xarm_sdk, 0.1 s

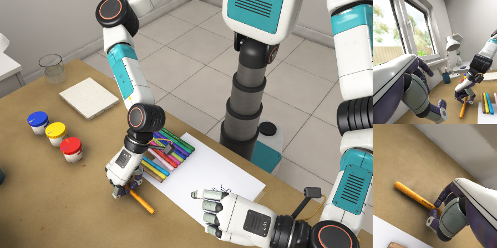R 590 -12 4, 0 4 -100, 100 -6 -1, 0, tips 19 38 104, 19 57 104, 7 33 70, -8 28 64, -17 31 56. L 576 229 205, -6 -77 -63, -50 57 -65, 35, tips 15 -10 113, 15 -85 114, 6 -36 87, -9 -31 78, -18 -32 71. Camera 838 385 739, -53 -43 -72, -64 77 1
right.set_servo_cartesian([590.0, -12.3, 3.9, -179.6, -2.4, 86.7])
right.set_gripper_position(0)
right.move_thumb(18.7, 38.0, 104.5)
right.move_index(19.1, 56.5, 103.7)
right.move_middle(6.7, 32.7, 69.8)
right.move_ring(-7.7, 28.5, 63.6)
right.move_little(-17.3, 31.3, 56.4)
left.set_servo_cartesian([576.0, 229.0, 205.2, -134.4, -25.0, -161.9])
left.set_gripper_position(321)
left.move_thumb(15.4, -10.5, 113.0)
left.move_index(15.3, -84.9, 113.9)
left.move_middle(6.4, -36.4, 86.7)
left.move_ring(-8.6, -31.3, 78.1)
left.move_little(-18.2, -32.1, 70.5)

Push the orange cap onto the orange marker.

right.set_servo_cartesian([589.6, -11.4, -1.8, -179.8, -2.5, 86.7])
right.move_thumb(20.6, 56.7, 87.9)
right.move_index(22.6, 41.1, 93.3)
right.move_middle(6.7, 32.9, 69.5)
right.move_ring(-7.8, 28.5, 62.5)
right.move_little(-16.9, 31.4, 56.9)
left.set_servo_cartesian([575.5, 239.2, 205.3, -134.5, -25.0, -162.0])
left.set_gripper_position(322)
left.move_thumb(15.0, -10.7, 112.4)
left.move_index(15.2, -84.9, 114.0)
left.move_middle(6.4, -36.5, 86.0)
left.move_ring(-8.9, -30.4, 77.2)
left.move_little(-17.7, -32.1, 70.5)
